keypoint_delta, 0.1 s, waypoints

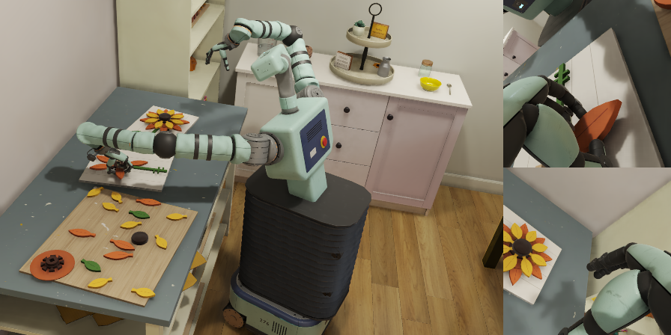R -55 874 2036, 0 100 0, -87 0 50, 81, tips 13 -10 103, 18 89 104, 3 90 105. L -375 1148 1593, 1 100 0, -95 1 -30, 17, tips 14 -19 91, 14 -59 92, 5 -37 54. Base. Camera 1173, 6 56 83, 100 -10 0

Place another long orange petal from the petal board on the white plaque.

R501500500499499500499499500t500500500 L499503503503500502495500500t499498499i500503499m500500502 B501499500
